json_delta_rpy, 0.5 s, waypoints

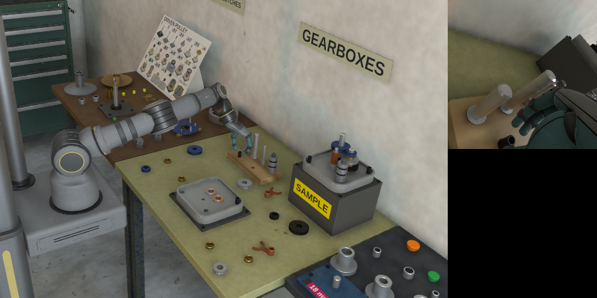R 648 16 54, 0 0 -100, 50 -87 0, 23, tips 12 21 105, 20 57 106, 5 57 105. Base. Camera -259 -1198 947, 49 71 -51, 84 -54 6

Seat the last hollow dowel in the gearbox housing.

{"arm": {"position": {"x": 0.0, "y": -0.5, "z": -14.2}, "rotation": {"roll": 0.1, "pitch": -0.1, "yaw": 0.0}, "grip": 0.29, "thumb": {"thumb_x": 0.0, "thumb_y": -0.2, "thumb_z": -0.1}, "index": {"index_x": 0.0, "index_y": -0.1, "index_z": 0.0}, "middle": {"middle_x": 0.0, "middle_y": 0.2, "middle_z": 0.1}}, "base": {"forward": -0.2, "left": 0.0, "turn_left": 0.0}}
